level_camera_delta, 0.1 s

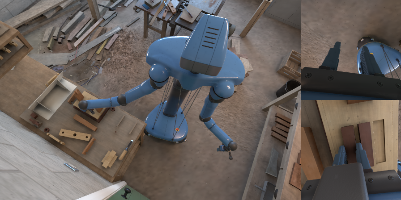R -505 1531 572, -16 95 28, 49 -17 86, 25. L 746 1647 210, 0 100 -1, -100 0 0, 45. Base. Camera 2443, 5 92 39, 100 -5 0

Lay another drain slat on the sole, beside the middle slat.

R500501501491500506515 L500500500 B500500500
